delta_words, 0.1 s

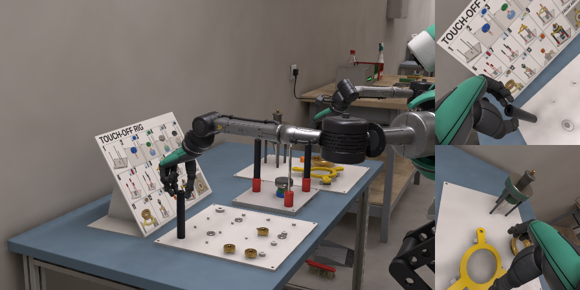R 374 450 1905, 0 100 0, -47 0 88, 96, tips 15 -12 123, 21 106 124, 4 106 125, -13 107 122, -28 104 102. L -93 459 1363, 0 100 -1, 79 -1 -61, 29, tips 15 -25 125, 24 -68 126, 6 -68 126, -10 -40 66, -21 -39 60. Base. Camera 587, 0 24 97, 100 -1 0

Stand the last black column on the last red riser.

R right 0 L down 4 tipaway 0 close 1t500500500i500500500m500500500r500500500l500500500 B500500500
